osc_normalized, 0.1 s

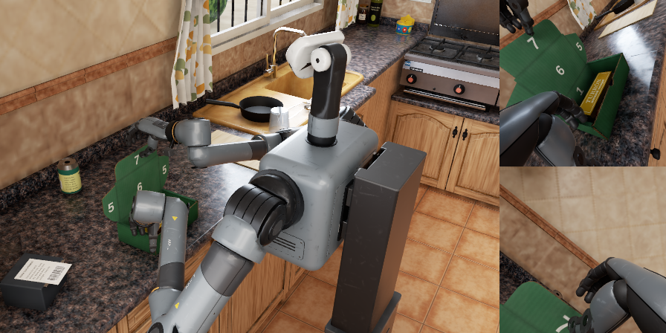R 619 -11 1166, 58 4 -81, 81 5 59, 31, tips 17 22 124, 26 69 124, 6 69 124, -15 70 121. L 473 112 978, 4 -4 -100, -82 57 -6, 60, tips 17 -8 124, 27 -85 125, 6 -86 125, -16 -86 121. Base. Camera -345 917 1866, 46 -73 -50, -84 -55 4

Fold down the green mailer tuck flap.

[0.004, 0.000, -0.044, 0.000, 0.000, 0.000, 0.46, 0.000, 0.000, 0.000, -0.002, -0.012, 0.000, 0.000, -0.011, 0.000, 0.000, 0.000, 0.000, -0.002, 0.005, -0.005, 0.000, 0.000, 0.000, -0.26, 0.000, 0.000, 0.000, 0.000, 0.000, 0.000, 0.000, 0.000, 0.000, 0.000, 0.000, 0.000, 0.000, 0.000, 0.000]
